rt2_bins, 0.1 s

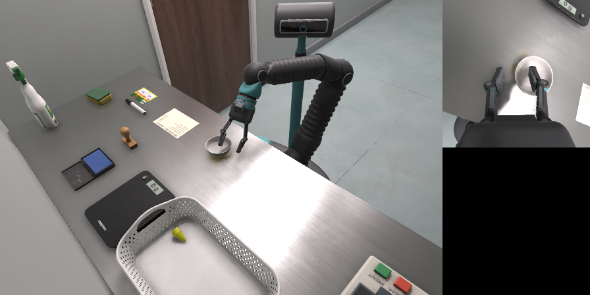R 49 -341 35, 14 -69 -71, -86 -44 25, 48. Camera 601 -797 730, -57 43 -70, 68 73 -10

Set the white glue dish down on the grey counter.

0 129 129 134 128 128 128 124
